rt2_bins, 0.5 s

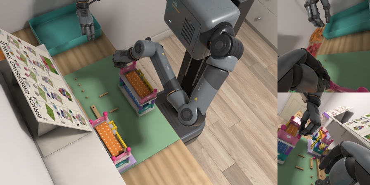R 427 -314 249, 10 32 -94, 27 90 34, 22, tips 17 28 123, 25 66 124, 6 66 124, -13 40 66. L 358 -99 220, 0 0 -100, -69 72 0, 0, tips 17 -42 123, 24 -54 125, 6 -48 124, -13 -40 61. Base. Camera 763 646 1415, -29 -41 -86, -87 49 6

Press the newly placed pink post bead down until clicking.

0 128 128 128 128 128 128 196 128 128 128 128 128 128 128 128 128 128 128 128 128 128 118 128 128 128 255 128 128 128 128 128 128 128 128 128 128 128 130 128 128 128
